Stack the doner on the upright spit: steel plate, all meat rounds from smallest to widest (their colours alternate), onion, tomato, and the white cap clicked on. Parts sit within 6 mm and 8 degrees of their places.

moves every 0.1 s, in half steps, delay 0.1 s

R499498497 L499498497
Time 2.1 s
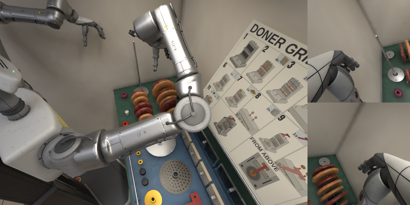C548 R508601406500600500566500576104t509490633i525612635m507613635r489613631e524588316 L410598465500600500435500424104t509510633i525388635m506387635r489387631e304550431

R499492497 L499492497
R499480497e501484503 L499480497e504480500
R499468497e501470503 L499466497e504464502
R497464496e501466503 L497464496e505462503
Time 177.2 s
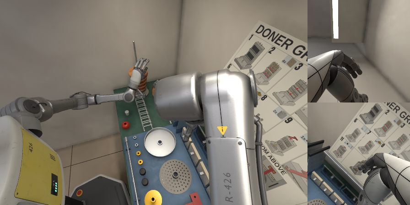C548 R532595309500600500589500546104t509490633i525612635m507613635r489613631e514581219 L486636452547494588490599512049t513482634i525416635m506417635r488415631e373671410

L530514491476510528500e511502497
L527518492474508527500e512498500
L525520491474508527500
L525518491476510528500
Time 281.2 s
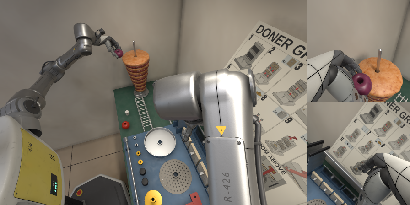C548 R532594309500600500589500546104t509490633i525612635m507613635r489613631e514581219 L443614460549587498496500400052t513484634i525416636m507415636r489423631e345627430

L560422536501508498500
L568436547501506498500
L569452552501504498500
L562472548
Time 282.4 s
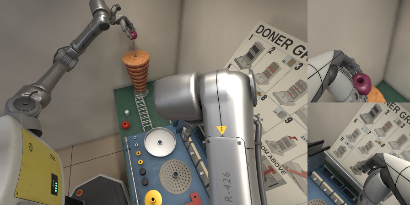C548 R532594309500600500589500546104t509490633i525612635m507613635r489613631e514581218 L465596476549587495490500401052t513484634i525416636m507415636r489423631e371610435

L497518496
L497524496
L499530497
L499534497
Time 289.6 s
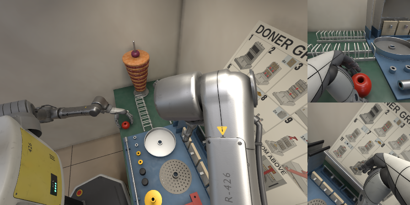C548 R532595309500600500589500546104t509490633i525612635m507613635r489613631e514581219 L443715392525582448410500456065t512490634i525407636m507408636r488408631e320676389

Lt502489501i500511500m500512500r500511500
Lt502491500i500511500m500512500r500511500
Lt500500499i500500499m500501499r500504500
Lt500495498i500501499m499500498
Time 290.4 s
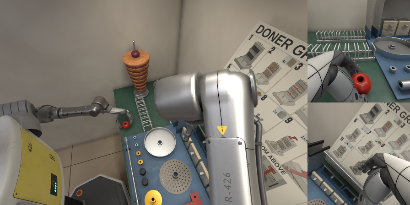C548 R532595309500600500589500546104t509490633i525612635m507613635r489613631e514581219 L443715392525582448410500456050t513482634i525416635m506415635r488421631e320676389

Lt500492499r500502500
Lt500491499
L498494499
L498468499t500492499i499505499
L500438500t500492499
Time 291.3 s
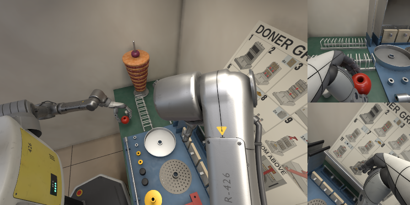C548 R532594309500600500589500546104t509490633i525612635m507613635r489613631e514581219 L445699394525582449411498454049t513483634i525417635m506417636r488423631e323673395

L536410550497484505500t500491499
L532410550498486504500t500491499
L527408549501486503500t500491499
L524408552501486503500t500491499
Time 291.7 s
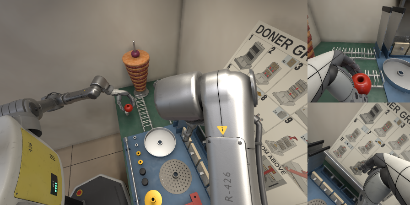C548 R532595309500600500589500546104t509490633i525612635m507613635r489613631e514581219 L453679405527582450417494444049t513482634i525417636m506417636r488423631e334666408

L519408552501486503500t500491499
L517406553504486502500t500492499
L512406552504486500500t500492499
L507406554503486499500t500491499
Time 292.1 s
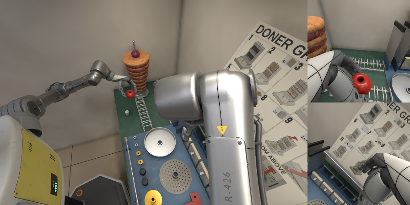C548 R532595309500600500589500546104t509490633i525612635m507613635r489613631e514581219 L458660417531583454424493436049t513482634i525417636m506417636r488423631e342655418

L503406552503488499500t500491499
L502404554505488498500t500492499
L501406553505488498500t499492499e527448526
L496406553505488498500t499492499
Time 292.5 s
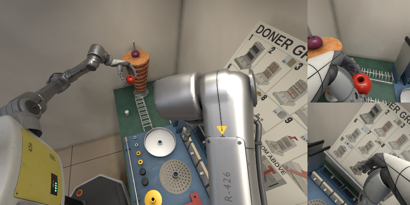C548 R532595309500600500589500546104t509490633i525612635m507613635r489613631e514581218 L460640429535584459430495429049t513482634i525417636m506417636r488423631e347642426

L497408555505488498500t499492499
L498410558505488496500t499492499
L498412561505488496500t499492499m501504499
L501414564504488497500t499492499
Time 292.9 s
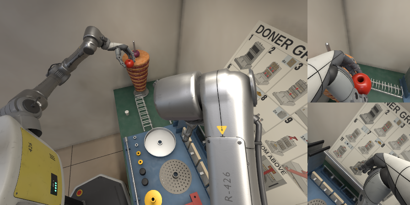C548 R532595309500600500589500546104t509490633i525612635m507613635r489613631e514581218 L460620442540585465437498422049t513482634i525417636m506417636r488423631e351630430

L503420568504486497500t499492499
L508426573502486496500t499491499m500504499
L512436582500486496500t499491499
L515448584498486495500t499492499
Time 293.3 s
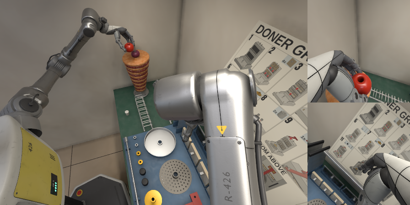C548 R532595309500600500589500546104t509490633i525612635m507613635r489613631e514581218 L461603458544585470444500417049t513482634i525417636m507417636r488423631e358618433

L517466576498488495500t499492499
L516482562498492495500t499492499
L509492533t499491499
L503498506501496498500t499491499i499504499
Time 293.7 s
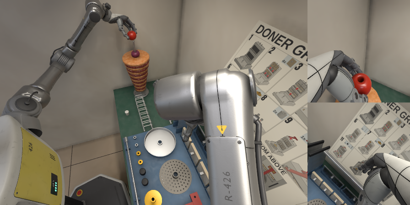C548 R532595309500600500589500546104t509490633i525612635m507613635r489613631e514581218 L465595475549582472451499413049t513483634i525417636m507417636r488423631e367611434

Lt499491499
Lt499491499
L499498497t499491499
L499498497t499491499
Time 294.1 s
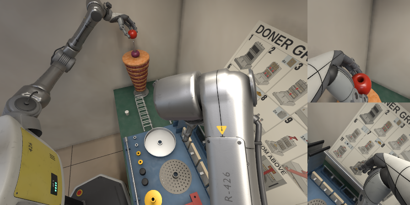C548 R532594309500600500589500546104t509490633i525612635m507613635r489613631e514581218 L465595477550582473452500412049t513482634i525417635m507417636r488423631e367612434

L498500495t499491499
L497506494502502496500t499491499
L496514495t499491499
L497524496t499491499
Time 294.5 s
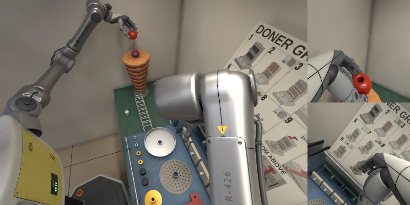C548 R532595309500600500589500546104t509490633i525612635m507613635r489613631e514581218 L465597476551582473452501413049t513482634i525417635m507417636r488423631e366613434

L499528497t499491499
L499532497t499491499
L500542496t499491499
L497560496t499491499
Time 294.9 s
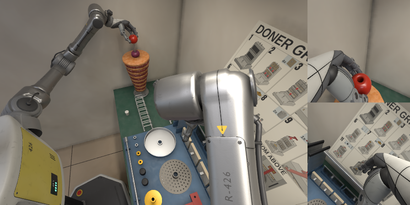C548 R532595309500600500589500546104t509490633i525612635m507613635r489613631e514581218 L465604476551581473452502413049t513482634i525417635m507417636r488423631e364617434

L497566496t499491499
L499556497t499491499
L499536497t500496500i500502500m500502500
Lt500499500i500499500m500500501
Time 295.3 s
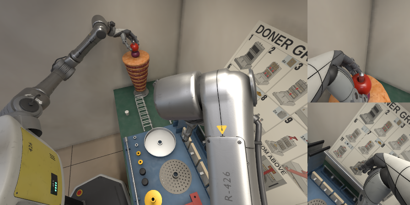C548 R532594309500600500589500546104t509490633i525612635m507613635r489613631e514581218 L465617477551581473452501413049t513483634i525417635m507417636r488423631e361625432

L497500496t500501500m500499500r500499500
Li500499500
Lt500501500m500499499r500498500
Lt500501500i500499500m500499500r500498500
Lt499505500i500495500m500494500r500494500
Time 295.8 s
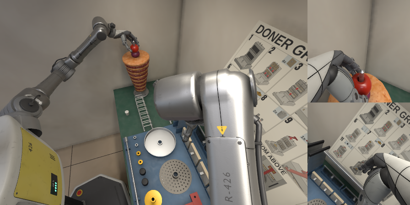C548 R532595309500600500589500546104t509490633i525612635m507613635r489613631e514581218 L465618476551581473452501413053t513485634i525415635m507415636r488422631e360626432

Lt499508500i500490500m500492500r500488500
Lt499509500i500490500m500490500r500484500
Lm499494500
hold
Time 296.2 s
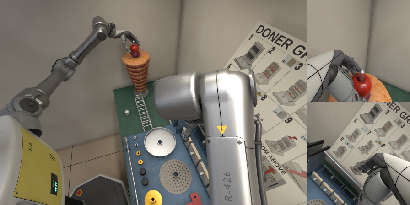C548 R532595309500600500589500546104t509490633i525612635m507613635r489613631e514581218 L465618477551581473452501413070t511493634i525406635m507406636r488408632e360626432

hold
hold
Lt500499500
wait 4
L498496495
hold
hold
hold
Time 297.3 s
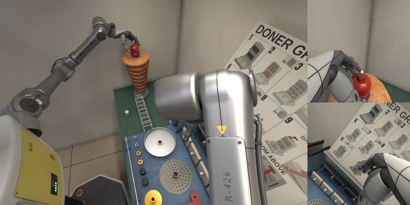C548 R532595309500600500589500546104t509490633i525612635m507613635r489613631e514581218 L465618476551581473452501413073t511494634i525404635m506405636r488404631e360626432

L477482508
L455470516t500499500i500502500m500502500r500502500
L433470506501500503500t501496500i500506500m500505500r500505500
L423480487500500504500t501493500i500509500m500509500r500508500
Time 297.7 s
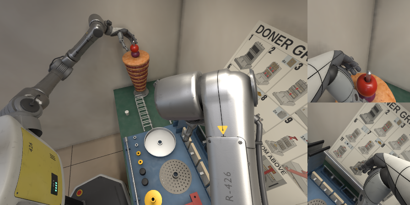C548 R532595309500600500589500546104t509490633i525612635m507613635r489613631e514581218 L459614479551581473452501412072t511493634i525405635m506405636r488405631e357624432

L426504459501502507500t502490500i500511500m500510500r500510500
L438530434500502509500t502490500i500505500m500505500r500505500
L446546424499502511500t501497500i500505500m500505500r500505500
L451552423500504509500t500497500r500504500
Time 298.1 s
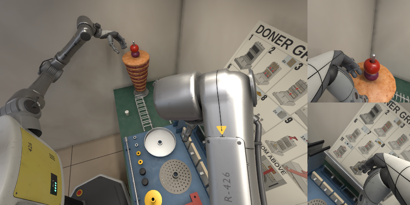C548 R532594309500600500589500546104t509490633i525612635m507613635r489613631e514581218 L444617469547584473451499413051t513483634i525416635m506415636r488414631e343626430

L457560426500504509500i500502500m500502499
L462568429500506509500t501488498i499506499m500504499
L471576432t500499500i500501500m500501500
L480582437500506504500t500495500i500503500m500502500
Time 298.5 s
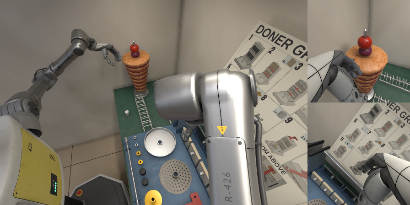C548 R532594309500600500589500546104t509490633i525612635m507613635r489613631e514581218 L435631454542587473449497414041t514477634i524420635m506419635r488418631e331636423

L492588445501508503500t499504501i500498501m500499501
L501592453500508500500m500499500
L507596458499506497500i500498500
L511596463500506496500e497572455
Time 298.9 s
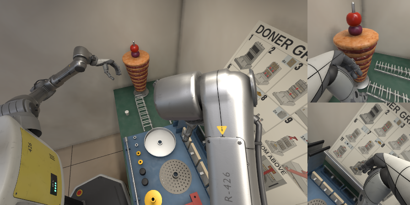C548 R532594309500600500589500546104t509490633i525612635m507613635r489613631e514581218 L433651443540587471445497416044t514479634i524419636m506418636r488418631e325649415

L513594464502506496500
L511596463502506496500
L508594461500506496500
L504594459
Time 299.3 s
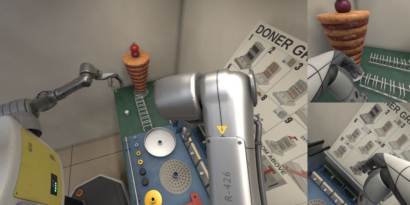C548 R532595309500600500589500546104t509490633i525612635m507613635r489613631e514581219 L436673436541586470441500419045t514480634i525418635m506418635r488418631e323663404

L501594457501502498500
L498590458501502498500
L494576460500502500500
L492558468
